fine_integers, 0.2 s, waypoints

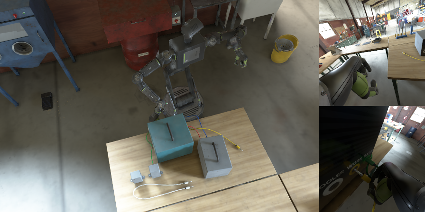R 442 -524 23, 33 1 -94, 12 -99 3, 0, tips 17 36 107, 19 52 109, 7 45 62, -11 43 55, -23 41 51. L 399 301 337, 34 -24 -91, -91 -33 -26, 15, tips 17 -26 107, 17 -68 108, 6 -43 75, -10 -40 67, -21 -39 59. Base. Camera 1391 -797 2040, -48 17 -86, 42 91 -6
44190,-52432,2276,30800,1876,5279,0,1717,3634,10663,1896,5230,10907,654,4536,6211,-1065,4333,5537,-2255,4146,5089,39932,30102,33693,-24586,18200,-6777,1507,1734,-2581,10655,1718,-6832,10791,627,-4343,7472,-996,-3985,6656,-2142,-3944,5946,0,0,0

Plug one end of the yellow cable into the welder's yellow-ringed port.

44316,-52379,2434,30938,1874,5248,35,2019,5532,9468,2322,3364,9424,654,4543,6210,-1008,4289,5553,-2207,4140,5116,39970,30046,33703,-24591,18202,-6749,1501,1731,-2588,10653,1715,-6818,10793,625,-4327,7466,-999,-3977,6649,-2114,-3944,5916,19,0,1
